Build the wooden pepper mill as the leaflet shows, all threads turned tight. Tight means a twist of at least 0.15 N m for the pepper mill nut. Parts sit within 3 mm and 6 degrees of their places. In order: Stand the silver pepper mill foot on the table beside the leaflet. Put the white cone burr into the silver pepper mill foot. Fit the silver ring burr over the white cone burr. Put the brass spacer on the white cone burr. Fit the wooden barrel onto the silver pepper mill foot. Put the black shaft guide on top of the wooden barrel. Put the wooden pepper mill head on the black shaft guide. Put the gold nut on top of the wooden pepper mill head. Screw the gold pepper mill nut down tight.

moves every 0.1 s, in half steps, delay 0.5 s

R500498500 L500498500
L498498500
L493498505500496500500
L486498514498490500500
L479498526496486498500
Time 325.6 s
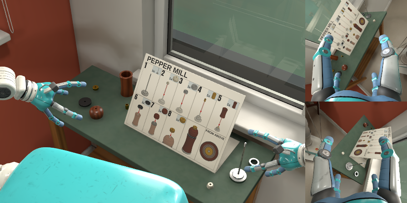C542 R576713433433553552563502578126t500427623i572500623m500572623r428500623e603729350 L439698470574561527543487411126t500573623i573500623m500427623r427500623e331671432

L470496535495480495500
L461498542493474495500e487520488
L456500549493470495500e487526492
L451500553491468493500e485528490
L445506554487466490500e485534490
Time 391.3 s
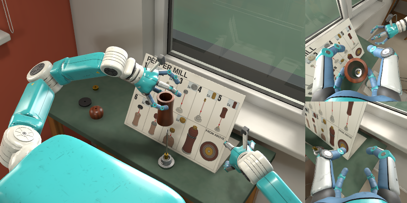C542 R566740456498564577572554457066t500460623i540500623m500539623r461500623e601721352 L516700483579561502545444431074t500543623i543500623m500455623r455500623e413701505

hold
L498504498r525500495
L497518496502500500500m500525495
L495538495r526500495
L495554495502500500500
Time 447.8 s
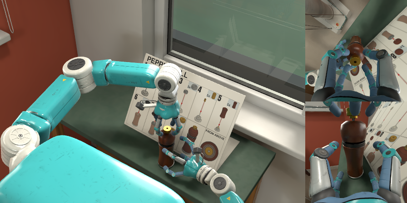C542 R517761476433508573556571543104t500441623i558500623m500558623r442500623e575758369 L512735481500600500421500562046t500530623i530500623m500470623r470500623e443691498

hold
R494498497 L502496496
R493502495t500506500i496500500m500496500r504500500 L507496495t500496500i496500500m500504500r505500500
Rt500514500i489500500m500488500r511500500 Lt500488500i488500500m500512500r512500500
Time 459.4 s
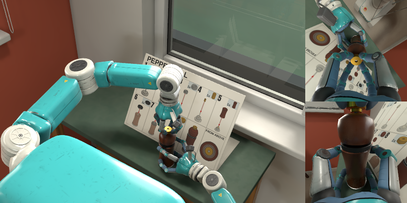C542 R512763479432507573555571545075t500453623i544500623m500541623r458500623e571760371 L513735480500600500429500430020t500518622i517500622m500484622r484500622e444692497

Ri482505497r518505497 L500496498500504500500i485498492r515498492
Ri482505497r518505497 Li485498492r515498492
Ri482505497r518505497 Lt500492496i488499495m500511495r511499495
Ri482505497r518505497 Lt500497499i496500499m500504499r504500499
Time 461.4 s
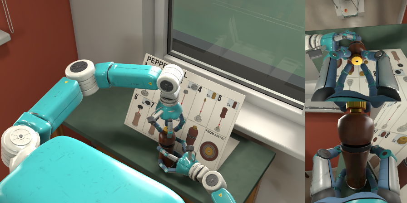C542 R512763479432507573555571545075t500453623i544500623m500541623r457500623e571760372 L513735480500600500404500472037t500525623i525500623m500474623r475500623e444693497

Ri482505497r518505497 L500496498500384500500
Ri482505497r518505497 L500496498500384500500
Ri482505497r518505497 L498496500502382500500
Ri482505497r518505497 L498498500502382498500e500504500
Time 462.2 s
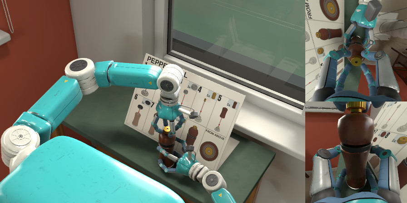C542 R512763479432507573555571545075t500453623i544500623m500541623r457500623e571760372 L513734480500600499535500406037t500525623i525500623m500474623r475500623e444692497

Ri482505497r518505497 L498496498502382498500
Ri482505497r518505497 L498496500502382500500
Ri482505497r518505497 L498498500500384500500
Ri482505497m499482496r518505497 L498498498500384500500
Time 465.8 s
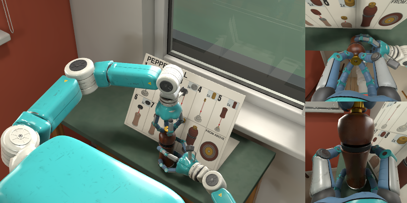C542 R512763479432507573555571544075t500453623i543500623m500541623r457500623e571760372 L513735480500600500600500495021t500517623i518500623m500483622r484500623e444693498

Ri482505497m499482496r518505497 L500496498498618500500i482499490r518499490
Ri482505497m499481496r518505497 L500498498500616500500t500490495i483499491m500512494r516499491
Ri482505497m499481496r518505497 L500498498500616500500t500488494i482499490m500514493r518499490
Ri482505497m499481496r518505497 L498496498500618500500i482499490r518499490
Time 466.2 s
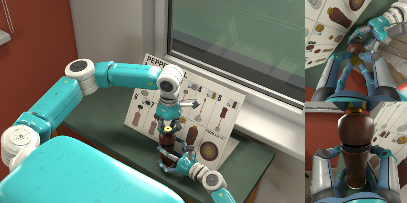C542 R512763479432507573555571544075t500453623i543500623m500541623r457500623e571760372 L513735480500600500560500420021t500517623i517500623m500483622r484500623e444693497

Ri482505497m499481496r518505497 L498496500500618502500i482499490r518499490
Ri482505497m499481496r518505497 L500498500500618502500t500490496i484499492m500511495r515499492
Ri482505497m499481496r518505497 L500496498500616500500t500492497i487499494m500508497r512499494
Ri482505497m499481496r518505497 L500496498500616500500t500491496i486499493m500509496r513499493
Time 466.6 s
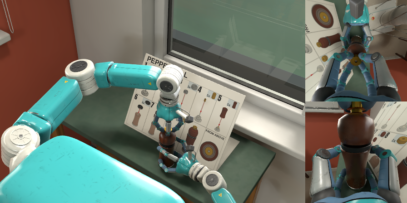C542 R512762479432507573555571545075t500453623i543500623m500541623r457500623e571760372 L513735480500600500476500403020t500517623i517500623m500483622r484500623e444693498

Ri482505497m499481496r518505497 L498498498500610500500t500492496i487499494r513499494
Ri482505497m499481496r518505497 L500498498500570500500i487499494r513499494
Ri482505497m499481496r518505497 Li487499494r513499494
Ri482505497m499481496r518505497 Li487499493m500509496r513499493
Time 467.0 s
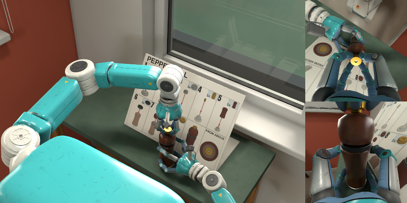C542 R512763479432507573555571545075t500453623i543500623m500541623r457500623e571760372 L513735480500600500410500456021t500517623i517500623m500483622r484500623e444693498

Ri482505497m499481496r518505497 L498496498500500500500i487499493r513499493
Ri482505497m499481496r518505497 Lt500494497i490499495m500506497r510499495
Ri482505497m499481496r518505497 Lt500498499i496500499m500502499r503500499
Ri482505497m499481496r518505497 Lt500501500i501500500m500499500r499500500
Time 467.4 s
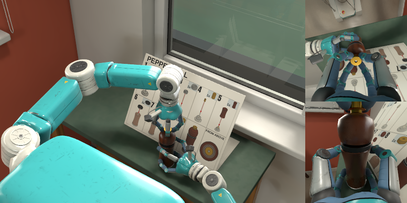C542 R512763479432507573555571545075t500453623i543500623m500541623r457500623e571760372 L513735480500600500400500508021t500517623i517500623m500483622r484500623e444693498

Ri482505497m499481496r518505497 Lt500502500i502500500m500498500r498500500
Ri482505497m499481496r518505497 Lt500503500i503500500m500497500r497500500
Ri482505497m499481496r518505497 Lt500504500i504500500m500496500r496500500
Ri482505497m499481496r518505497 Lt500505500i506500500m500494500r494500500
Ri482505497m499481496r518505497 Lt500504500m500495501
Ri482505497m499481496r518505497 Lr496500500
Ri482505497m499481496r518505497
Ri482505497m499481496r518505497 L500498498500492500500m500499500
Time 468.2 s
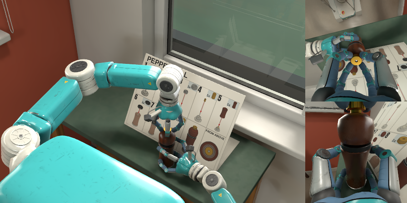C542 R512763479432507573555571545075t500452623i543500623m500541623r457500623e571760372 L513735480500600500400500508028t500521623i521500623m500480622r480500623e444693498

Ri482505497m499481496r518505497 L500498498500452500500m500499500
Ri482505497m499481496r518505497 L498496498500408500500
Ri482505497m499481496r518505497 L498496498500386500500
Ri482505497m499481496r518505497 L498498500500384500500
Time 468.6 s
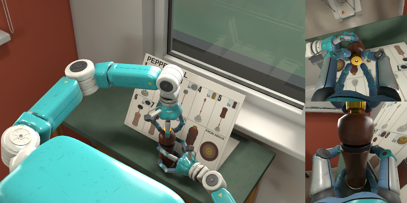C542 R512763479432507573555571545075t500452623i543500623m500541623r457500623e571760372 L513735480500600500400500508037t500525623i526500623m500475623r475500623e444693498

Ri482505497m499481496r518505497 L498498500502384500500
Ri482505497m499481496r518505497 L498496498502382498500
Ri482505497m499481496r518505497 L500496498500382498500
Ri482505497m499481496r518505497 L500498500500384500500e500506500
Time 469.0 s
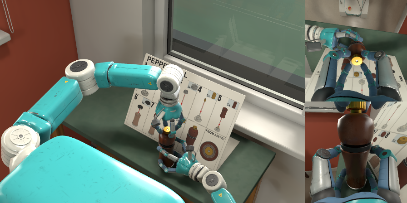C542 R512763479432507573555571545075t500452623i543500623m500541623r457500623e571760372 L513735480500600500412500452037t500525623i526500623m500475623r475500623e444693497

Ri482505497m499481496r518505497 L498498500500384500500
Ri483505497m499481496r518505497 L498496498502382500500
Ri483505497m498481496r518505497 L498496498502382498500
Ri483505497m498481496r518505497 L500498498500384498500
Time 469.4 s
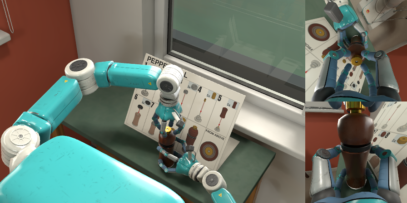C542 R512763479432507573555571545075t500452623i543500623m500541623r457500623e571760372 L513735480500600500481500402038t500525623i526500623m500475623r475500623e444692498

Rt500507500i482505497m498481496r518505497 L498498498500384500500
Ri482505497m498481496r518505497 L498496498500384500500
Ri483505497m498481496r518505497 L498496498502382500500
Ri483505497m498481496r518505497 L498498500502382500500
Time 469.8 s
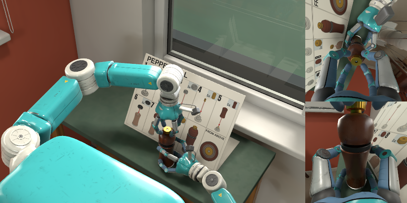C542 R512763479432507573555570545075t500452623i543500623m500541623r457500623e571760372 L513735480500600500564500423038t500525623i526500623m500475623r475500623e444692497

Ri483505497m498481496r518505497 L500498500500384498500
Ri483505497m498481496r518505497 L500498498500384498500
Ri483505497m498481496r518505497 L498496498500382500500e500504498
Ri483505497m498481496r518505497 L498496498500382500500
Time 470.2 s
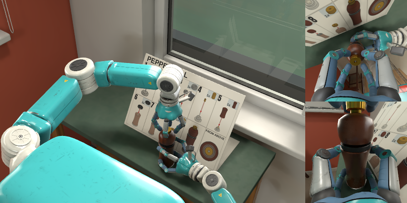C542 R512763479432507573555571545075t500452623i543500623m500541623r457500623e571760372 L513735480500600500600500500038t500525623i526500623m500475623r475500623e444691497

Ri483505497m498481496r518505497 L500498498502384500500
Ri483505497m498481496r518505497 L498500500502384500500
Ri483505497m498481496r518505497 L500498498500384498500
Ri483505497m498481496r518505497 L498496498500382498500
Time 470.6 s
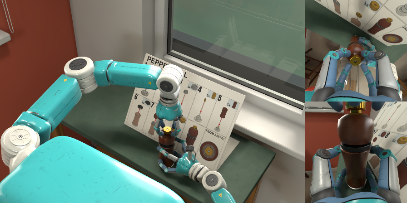C542 R512763479432507573555571545075t500452623i543500623m500541623r457500623e571760372 L513735480500600500564500577038t500525623i526500623m500475623r475500623e444691498

Ri483505497m498481496r518505497 L498496498500382500500
Ri483505497m498481496r518505497 L498496500500392500500t500496500i496500500m500504500r504500500
Ri483505497m498481496r518505497 L500498500500432500500t500495500i490500500m500505500r510500500
Ri483505497m498481496r518505497 Lt500495500i495500500m500505500r505500500
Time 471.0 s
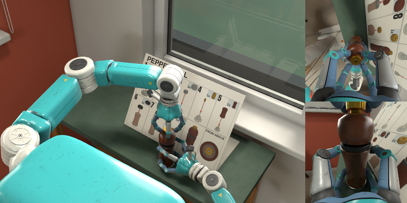C542 R512763479432507573555571545075t500452623i543500623m500541623r457500623e570760371 L513735480500600500481500598038t500525623i526500623m500475623r475500623e443691498

Ri483505497m498481496r518505497 L498496498500496500500t500495500i495500500m500505500r505500500
Ri483505497m498481496r518505497 L498496498t500495500i496500500m500505500r504500500
Ri483505497m498481496r518505497 Lt500498499i497500499m500502499r502500499
Ri483505497m498481496r518505497 Lt500496498i492500497m500506497r507500497
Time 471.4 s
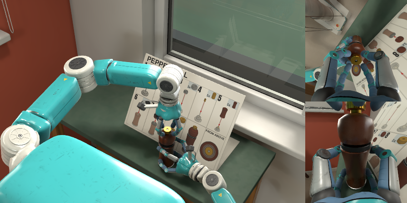C542 R512763479432507573555570545075t500452623i543500623m500541623r457500623e570760371 L513735480500600500421500561032t500522623i523500623m500477623r478500623e443690498

Ri483505497m498481496r518505497 Lt500492496i488500494m500510495r511500494
Ri483505497m498481496r518505497 L500498498500508500500t500492496i487500494m500510495r512500494
Ri483505497m498481496r518505497 L500496498500550500500
Ri483505497m498481496r518505497 L498496498500594500500r510500495
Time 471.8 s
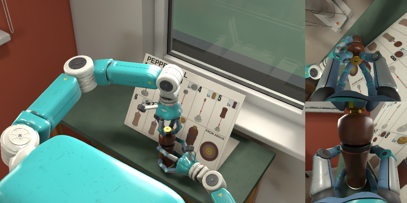C542 R512763479432507573555570545075t500452623i543500623m500541623r457500623e570760371 L513735480500600500419500559024t500519623i519500624m500482623r482500623e443690498

Ri483505497m498481496r518505497 L498496498500612500500i488500494
Ri483505497m498481496r518505497 L498496498500616500500m500508496
Ri483505497m498481496r518505497 L500496498500618500500
Ri483505497m498481496r519505497 L500496498500618500500
Ri483505497m498481496r519505497 L500496500500616500500
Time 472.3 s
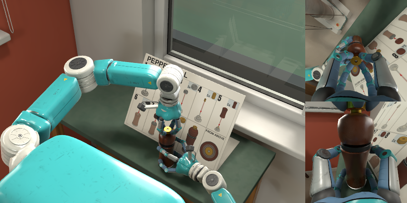C542 R512763479432507573555571545075t500452623i543500623m500541623r457500623e570760371 L513735480500600500437500578021t500518623i518500623m500483622r483500622e443690498

Ri483505497m498481496r519505497 L498496500500616500500
Ri483505497m498481496r519505497 L498496498500618500500
Ri483505497m498481496r519505497 L500496498500618500500
Ri483505497m498481496r518505497 L500496498500616500500
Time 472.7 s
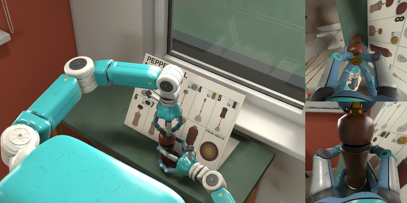C542 R512763479432507573555571545075t500452623i543500623m500541623r457500623e571760371 L513735480500600500519500598021t500518623i518500623m500483622r483500622e444691497

Ri483505497m498481496r518505497 L500496500500616500500
Ri483505497m498481496r519505497 L498496500500618500500
Ri483505497m498481496r519505497 L498496498500618500500
Ri483505497m498481496r519505497 L500496498500616500500
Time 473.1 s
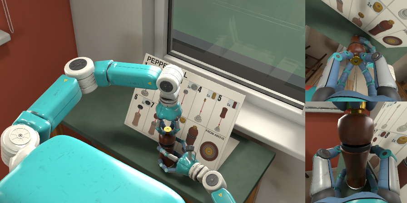C542 R512763479432507573555571545075t500452623i543500623m500541623r457500623e571760371 L513735480500600500588500548021t500518622i518500623m500483622r483500622e444691498

Ri483505497m498481496r519505497 L500496498500616502500
Ri483505497m498481496r518505497 L500496498500618502500
Ri483505497m498481496r519505497 L500496498500618500500t500492496i487501493m500510496r513501494
Ri483505497m498481496r519505497 L498496498498616500500t500493497i488501494m500508497r511501495
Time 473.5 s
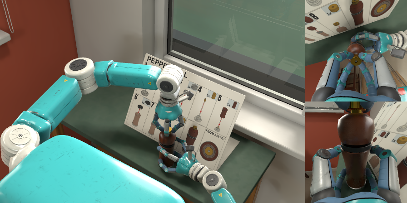C542 R512763479432507573555571545075t500452623i543500623m500541623r457500623e571760371 L513735480500600500593500463021t500518622i517500623m500483622r483500622e443692498

Ri483505497m498481496r519505497 L498496500498616500500t500492496i487501493m500510496r513501494e502510500
Ri483505497m498481496r519505497 L500496500500618500500t500493497i488501495m500508497r511501495
Ri483505497m498481496r518505497 L500496498500618500500r511501495
Ri483505497m498481496r518505497 L500496498500618500500i488501494m500509496r512501494
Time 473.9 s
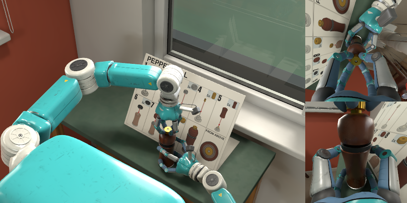C542 R512763479432507573555571545075t500452623i543500623m500541623r457500623e571760371 L513735480500600500530500405021t500518622i517500623m500483622r483500622e444692497

Ri483505497m498481496r519505496 L498498498500618500500i488501494m500508496r511501495
Ri483505497m498481496r519505496 L498498498500616500500i488501494r511501495
Ri483505497m498481496r519505496 L498496498500608502500i488501494r511501495
Ri483505497m498481496r518505497 L500496498500568502500
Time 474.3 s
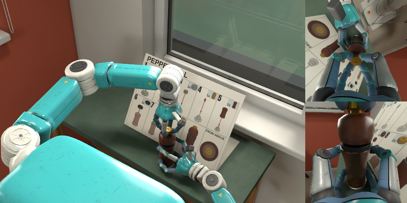C542 R512763479432507573555571545075t500452623i543500623m500541623r457500623e571760372 L513735480500600500446500416021t500518622i517500623m500483622r483500622e444693498

Ri483505497m498481496r518505497 L500496498500526500500
Ri483505497m498481496r518505497
Ri483505497m498481496r518505497
Ri483505497m498481496r518505497 Lt500495498i491501496m500506498r508501497
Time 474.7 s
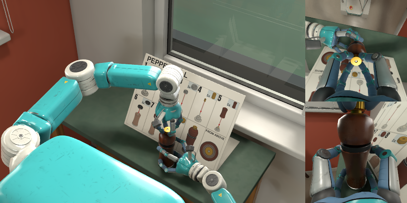C542 R512763479432507573555571545075t500452623i543500623m500541623r457500623e571760372 L513735480500600500401500487021t500518623i517500623m500483622r483500622e444693498

Ri483505497m498481496r518505497 Lt500498499i497500499m500502499r503500499
Ri483505497m498481496r518505497 Lt500501500i501500500m500499500r499500500
Ri483505497m498481496r518505497 Lt500502500i502500500m500498500r498500500
Ri483505497m498481496r518505497 Lt500503500i503500500m500497500r497500500
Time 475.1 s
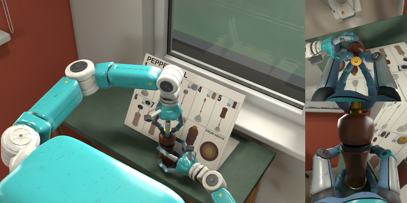C542 R512763479432507573555571545075t500452623i543500623m500541623r457500623e571760372 L513735480500600500400500508023t500519623i519500623m500482622r482500623e444693498

Ri483505497m498481496r518505497 Lt500504500i504500500m500496500r496500500
Ri483505497m498481496r518505497 Lt500505500i505500500m500494500r494500500
Ri483505497m497481496r518505497 Lm500495501
Ri483505497m497481496r518505497 Li503500500m500496501
Ri483505497m497481496r518505497
Ri483505497m497481496r518505497 L498498498500492500500
Ri483505497m497481496r518505497 L498498498500450500500i501500500
Ri483505497m497481496r518505497 L498496498500406500500
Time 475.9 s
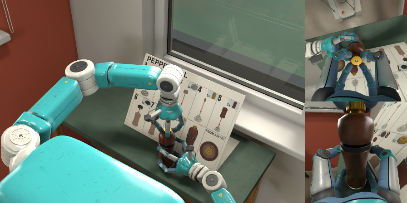C542 R512763479432507573555571545075t500452623i543500623m500541623r457500623e571760372 L513735480500600500400500508033t500524623i523500623m500478622r477500623e444693497

Ri483505497m497481496r518505497 L500496500502388500500
Ri483505497m497481496r518505497 L500496500502384500500
Ri483505497m497481496r518505497 L498496498500384498500
Ri483505497m497481496r518505497 L498496498500382498500
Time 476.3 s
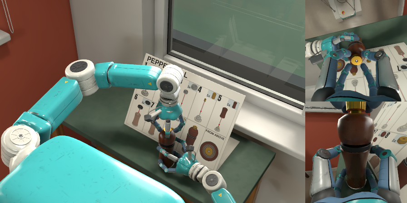C542 R512763479432507573555571545075t500452623i543500623m500541623r457500623e571760372 L513735480500600500400500506037t500525623i525500623m500475623r475500623e444693497

Ri483505497m497481496r518505497 L498498498500382500500
Ri483505497m497481496r518505497 L500498498500384500500
Ri483505497m497481496r518505497 L500498500502384498500e500506500
Ri483505497m497481496r518505497 L498496500502382498500
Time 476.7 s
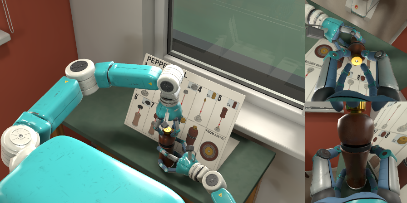C542 R512763479432507573555571545075t500452623i543500623m500541623r457500623e571760372 L513735480499600500432500426037t500526623i526500623m500475623r475500623e444693497

Ri483505497m497481496r518505497 L498496498500382500500
Ri483505497m497481496r518505497 L498498498500384500500
Ri483505497m497481496r518505497 L498498498500384500500
Ri483505497m497481496r518505497 L498496498500382500500
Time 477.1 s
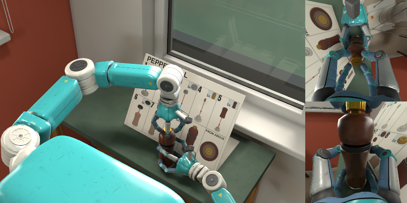C542 R512763479432507573555571545075t500452623i543500623m500541623r457500623e571760372 L513735480500600500514500401037t500526623i526500623m500475623r475500623e444693497

Ri483505497m497481496r518505497 L500496500502384500500
Ri483505497m497481496r518505497 L500498500502384500500
Ri483505497m497481496r518505497 L498498498502382498500
Ri483505497m497481496r518505497 L498498498502382498500
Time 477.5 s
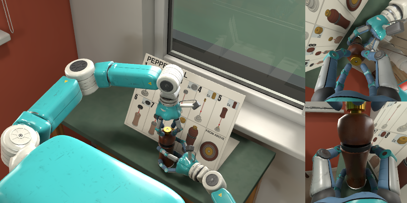C542 R512763479432507573555571545075t500452623i543500623m500541623r457500623e571760371 L513735480500600500585500448037t500526623i526500623m500475623r475500623e444692498

Ri483505497m497481496r518505497 L498496498500382500500
Ri483505497m497481496r518505496 L500496498500384500500
Ri483505497m497481496r518505497 L500498500500384498500
Ri483505497m497481496r518505497 L498498498500382498500
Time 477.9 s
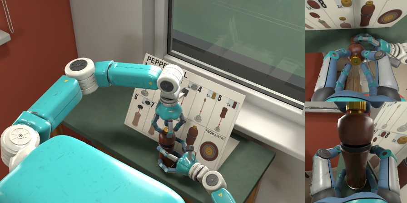C542 R512763479432507573555571545075t500452623i543500623m500541623r457500623e571760371 L513735480500600500595500532037t500526623i526500623m500475623r475500623e444692498

Ri483505497m497481496r518505497 L498498498500382500500
Ri483505497m497481496r518505497 L500496498500384500500
Ri484505497m497481496r518505496 L500496498500384500500
Ri484505497m497481496r518505497 L498498500500390500500t500496500i496500500m500504500r503500500
